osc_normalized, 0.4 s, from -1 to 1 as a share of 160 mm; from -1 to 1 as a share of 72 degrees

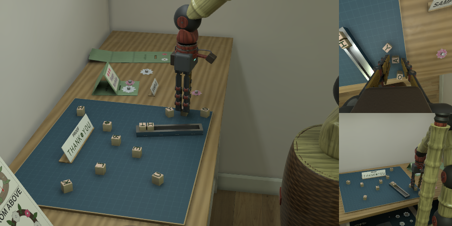R 523 -136 53, 1 0 -100, -17 -99 0, 36. Base. Camera 331 1352 811, 14 -87 -47, -99 -16 1

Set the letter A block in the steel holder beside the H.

[0.000, 0.002, -0.052, 0.000, 0.000, 0.000, 0.45, 0.000, 0.000, 0.000]
